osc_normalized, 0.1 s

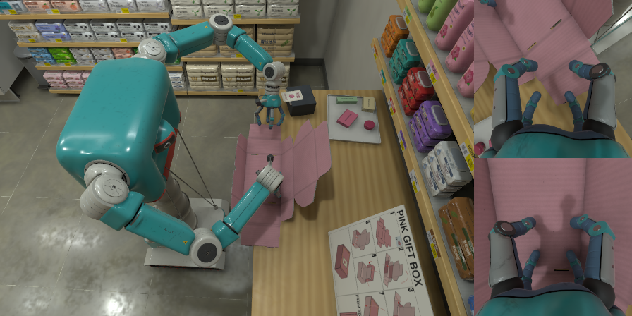R 476 -59 886, 2 38 -93, 68 -68 -27, 71, tips 0 -42 123, 42 0 123, 0 42 123, -42 0 123. L 478 207 942, -5 -51 -86, -99 -7 10, 65, tips 0 40 123, 39 0 123, 0 -39 123, -39 0 123. Base. Camera 430 -581 1891, -7 54 -84, 100 6 -5

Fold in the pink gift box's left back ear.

[0.000, 0.000, 0.000, 0.000, 0.000, 0.000, -0.47, 0.000, 0.000, 0.000, 0.000, 0.000, 0.000, 0.000, 0.000, 0.000, 0.000, 0.000, 0.000, 0.071, -0.015, -0.065, -0.006, 0.077, -0.034, -0.04, 0.000, 0.000, 0.000, 0.000, 0.000, 0.000, 0.000, 0.000, 0.000, 0.000, 0.000, 0.000, 0.000, 0.000, 0.000]
